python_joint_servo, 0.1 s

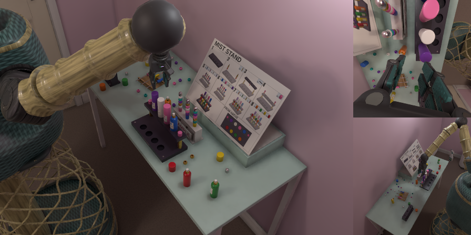R joints 141 38 32 129 -65 -43 -12, 572 -148 1007, 5 18 -98, -96 29 1, 41. Torso joints 656. Base. Camera 24 -1104 1901, 39 59 -71, 83 -55 0
arm.servo_j([2.458, 0.660, 0.566, 2.256, -1.129, -0.743, -0.201])
arm.gripper.move(0.041)
torso.move(0.656)
base.move(0.000, 0.000, 0.000)

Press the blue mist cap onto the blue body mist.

arm.servo_j([2.414, 0.582, 0.595, 2.148, -1.074, -0.740, -0.140])
